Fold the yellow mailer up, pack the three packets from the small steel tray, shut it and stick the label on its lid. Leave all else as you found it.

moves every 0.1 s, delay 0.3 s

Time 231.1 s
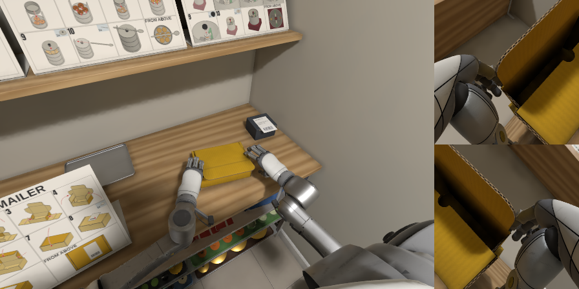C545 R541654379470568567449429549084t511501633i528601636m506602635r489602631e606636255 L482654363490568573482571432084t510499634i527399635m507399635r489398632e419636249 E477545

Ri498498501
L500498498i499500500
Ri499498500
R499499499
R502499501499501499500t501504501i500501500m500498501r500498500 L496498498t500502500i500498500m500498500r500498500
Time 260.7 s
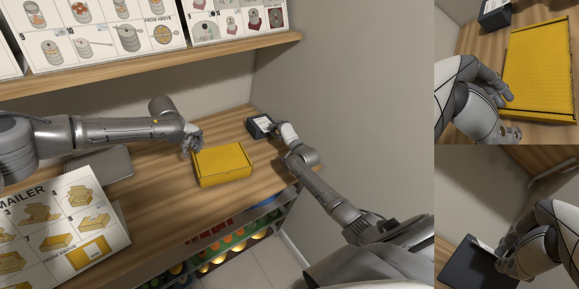C545 R568654430470557576479418553000t517541635i525557636m506559635r489555632e602629294 L478638378489599487438483423039t514477634i525422636m506421636r489421632e412557302 E477545

Rt501516495r500496498
Rt501516495
R499500499t501516495
R499496499t501516494
R499491499t501516494
R499488499t501515495
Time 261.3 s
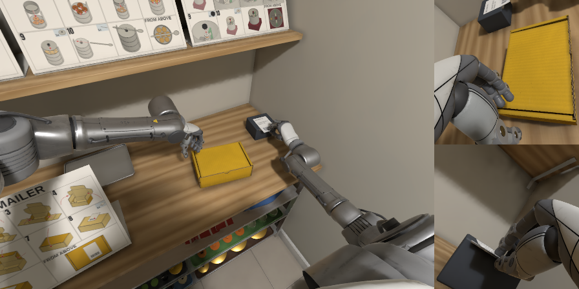C545 R568654430470557576479418553000t517542635i525557636m507559635r489555632e602629294 L478638379489599487438483423039t514477634i525422636m506421636r489421632e412557302 E477545

R499488498t501514495m500498499r500495498
R499490498t501513495 L499498497500500500500
Rt500513495r500499500
Rt500512496m499497499
Rt500512496 L500499499
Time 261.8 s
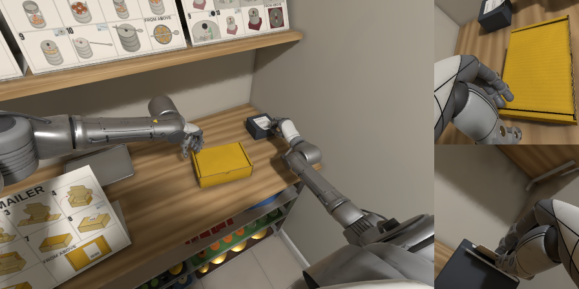C545 R568650430470558576479418554000t518545634i525557636m507558635r489552631e602629293 L478638378489599487438483423039t514477634i525422636m506421636r489421632e412557302 E477545

Rt500512496r500499499
Rt500512495e503496503
Rt500512495
Rt500512495e508493504
Rt499512496e510491505
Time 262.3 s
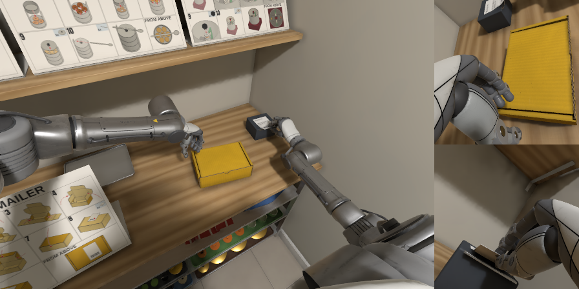C545 R568649430470558576479418554000t518545634i525557636m506558635r489552631e602629293 L478638378489598487438483423039t514477634i525422636m506421636r489421632e412556302 E477545

Rt499512496e510491505
Rt499512496e509491505
Rt499512495e511489507
Rt499512495e514484509
Rt499512496e518479512
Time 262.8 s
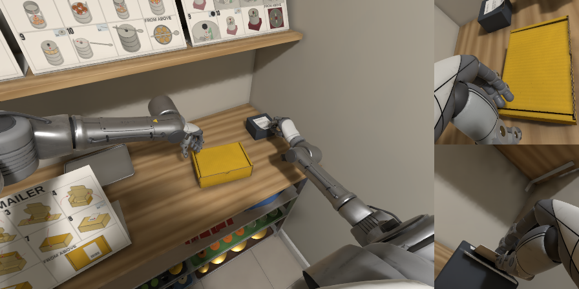C545 R568649430470557576479418553000t518545634i525557636m506558635r489552631e606626294 L478638378489599487438483423039t514477634i525422636m506421636r489421632e412556302 E477545

Rt499512496i499492497m500497498e515481511
Rt499512496
Rt499512495
Rt498512496
Rt498512496
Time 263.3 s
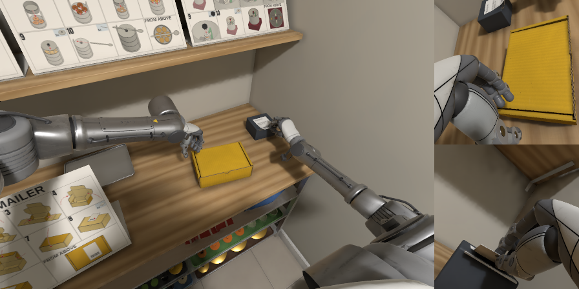C545 R568649430470557576479418553000t518545634i525557636m506558635r489552631e614618297 L478638378489598487438483423039t514477634i525422636m506421636r489421632e412557302 E477545

R500496498t498512496
R500484497t498512496e505494501
R499470496t498512496e521475507
R494463492501500500500t498511496e531458513
R485468484t498511495e529457512
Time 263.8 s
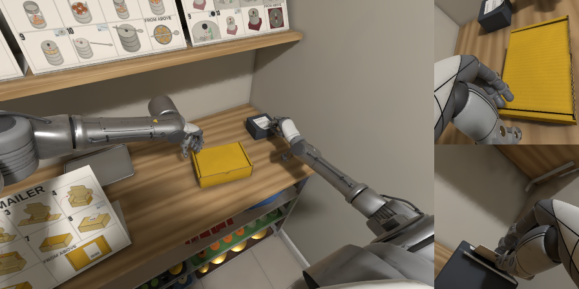C545 R568649430470558576479418554000t518545634i525556636m506558634r489552631e614618297 L478638378489598487438483423039t514477634i525422636m506421636r489421632e412556302 E477545

R476475477501501500500t498511495
R467483470t498511496
R462488467501501501500t498511496i498493497
R460490466502501501500t498511496
R460492466502501501500t497511496
